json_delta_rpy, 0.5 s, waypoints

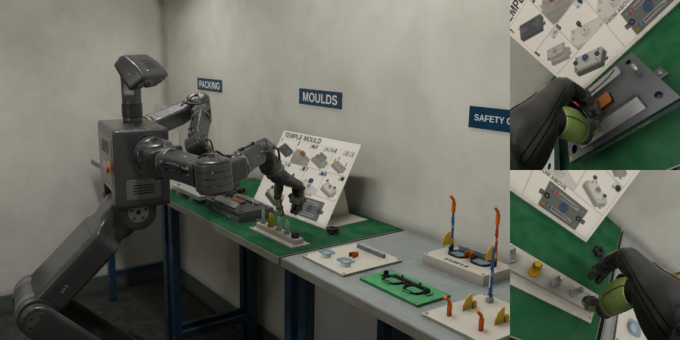R 418 -303 96, 0 0 -100, 99 13 0, 28, tips 15 25 125, 24 68 126, 6 68 125, -10 40 66, -21 39 59. L 359 53 73, 6 8 -100, -99 -12 -7, 1, tips 14 -42 120, 21 -55 123, 5 -61 123, -13 -63 121, -28 -62 109. Base. Camera -385 -1927 600, 38 90 -20, 92 -39 -1

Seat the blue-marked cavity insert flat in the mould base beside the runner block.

{"right": {"position": {"x": -0.2, "y": -0.4, "z": 0.1}, "grip": 0.29, "thumb": {"thumb_x": 0.1, "thumb_y": 0.1, "thumb_z": 0.0}, "index": {"index_x": 0.0, "index_y": 0.2, "index_z": 0.0}, "middle": {"middle_x": 0.0, "middle_y": -0.4, "middle_z": 0.2}, "ring": {"ring_x": 0.0, "ring_y": 0.1, "ring_z": 0.2}, "little": {"little_x": -0.6, "little_y": 0.0, "little_z": -0.3}}, "left": {"position": {"x": -0.6, "y": -0.4, "z": -3.7}, "rotation": {"roll": 3.6, "pitch": -5.1, "yaw": 0.4}, "grip": 0.05, "thumb": {"thumb_x": 0.9, "thumb_y": 5.8, "thumb_z": 3.1}, "index": {"index_x": -0.2, "index_y": -2.7, "index_z": 1.6}, "middle": {"middle_x": -0.8, "middle_y": -0.6, "middle_z": 1.9}, "ring": {"ring_x": 0.0, "ring_y": 1.3, "ring_z": 0.5}, "little": {"little_x": 0.0, "little_y": -0.9, "little_z": 0.0}}, "base": {"forward": 0.0, "left": -0.1, "turn_left": 0.0}}
